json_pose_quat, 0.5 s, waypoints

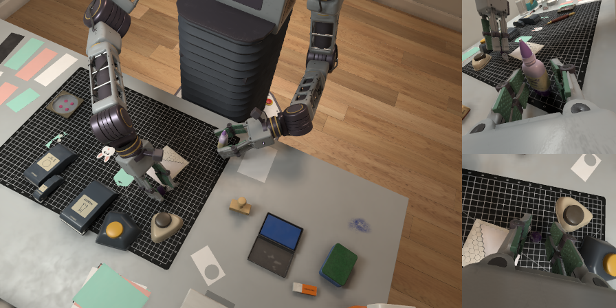R 692 81 46, 7 52 -85, 99 -15 -1, 38. L 476 172 39, 52 -75 -40, -82 -57 0, 53. Camera 1008 352 929, -49 -14 -86, -42 90 9
{"right": {"position": [0.692, 0.081, 0.046], "rotation": [0.181, -0.729, -0.627, -0.206], "gripper": 0.038}, "left": {"position": [0.476, 0.172, 0.039], "rotation": [0.255, 0.741, -0.390, 0.484], "gripper": 0.053}}

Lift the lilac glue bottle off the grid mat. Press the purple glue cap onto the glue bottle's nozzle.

{"right": {"position": [0.692, 0.082, 0.046], "gripper": 0.000}, "left": {"position": [0.477, 0.172, 0.039], "rotation": [0.255, 0.741, -0.389, 0.484], "gripper": 0.011}}
